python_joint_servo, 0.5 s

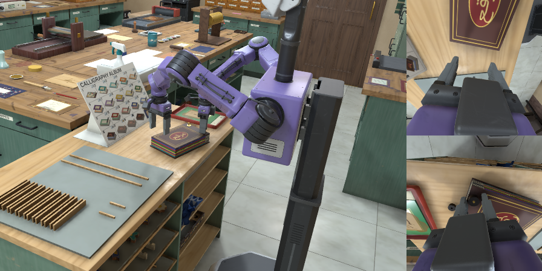R joints 118 56 47 127 -67 -77 -103, 395 -209 866, 0 0 -100, -17 99 0, 35. L joints 120 4 47 82 -26 -71 -37, 520 0 924, -2 -5 -100, -94 34 0, 71. Torso joints 729. Base. Camera -96 1331 1614, 27 -86 -44, -94 -34 8
right.servo_j([2.066, 0.969, 0.815, 2.217, -1.166, -1.345, -1.797])
right.gripper.move(0.035)
left.servo_j([2.103, 0.067, 0.827, 1.422, -0.453, -1.233, -0.651])
left.gripper.move(0.071)
torso.move(0.729)
base.move(0.000, 0.000, 0.000)

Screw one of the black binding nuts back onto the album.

right.servo_j([1.992, 1.006, 0.895, 2.218, -1.177, -1.405, -2.638])
left.servo_j([2.102, 0.067, 0.827, 1.422, -0.454, -1.232, -0.652])
